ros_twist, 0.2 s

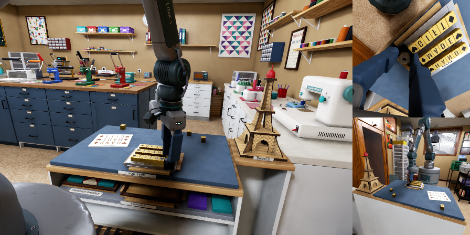R 477 -51 66, 5 5 -100, 68 73 7, 29. Base. Camera 11 -259 340, 89 35 -30, 38 -92 3

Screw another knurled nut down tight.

twist: {linear: {x: -0.029, y: 0.011, z: 0.000}, angular: {x: -0.01, y: 0.00, z: 2.11}}
gripper: {position: 0.029}
cmd_vel: {linear: {x: 0.000, y: 0.000}, angular: {z: 0.00}}
